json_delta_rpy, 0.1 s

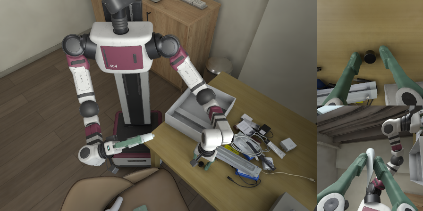R 495 84 242, -13 94 32, -48 22 -85, 14. L 495 352 18, 8 -4 -100, -50 -86 0, 40. Camera 910 155 983, -62 1 -79, 1 100 0

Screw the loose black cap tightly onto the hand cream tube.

{"right": {"grip": 0.09}, "left": {"grip": 0.12}}
